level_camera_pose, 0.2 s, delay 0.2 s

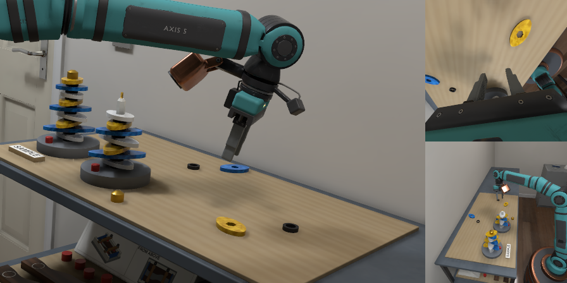R 69 285 1136, -24 97 8, -29 1 -96, 42. Base. Camera 417, 3 23 97, 99 -11 0
R517571534476597508471501404042 B500500500

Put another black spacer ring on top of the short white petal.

R541584522495600501490500400042
